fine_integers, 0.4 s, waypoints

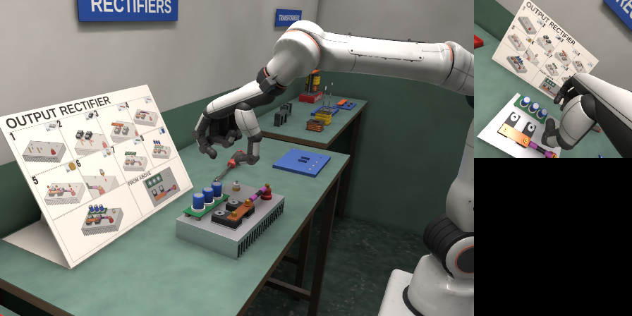R 555 233 149, 1 0 -100, 100 3 1, 26, tips 23 33 155, 24 99 156, 9 62 105, -14 57 93, -30 56 84. Base. Camera 155 950 476, 43 -83 -36, -88 -48 6
55487,23267,14939,21857,22470,99,2622,2337,3328,15470,2353,9947,15615,897,6213,10511,-1381,5748,9319,-3048,5552,8426,0,0,0

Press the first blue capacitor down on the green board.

49308,23006,18652,21863,22486,32,2572,2332,3388,15470,2357,9959,15611,898,6147,10444,-1383,5753,9337,-3024,5552,8426,3,8,2
